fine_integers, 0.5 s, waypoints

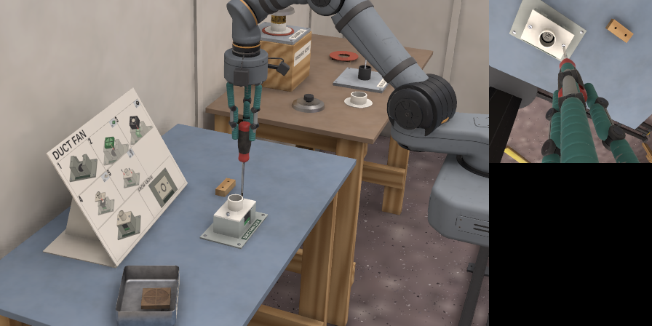R 638 -88 1061, 1 -1 -100, 96 -27 1, 31. Base. Camera 2 1384 1792, 35 -82 -45, -91 -40 2
63828,-8793,106088,24984,18905,0,3108,0,0,0

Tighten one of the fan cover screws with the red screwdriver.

63571,-8647,105443,29049,11729,48,0,3,0,-1
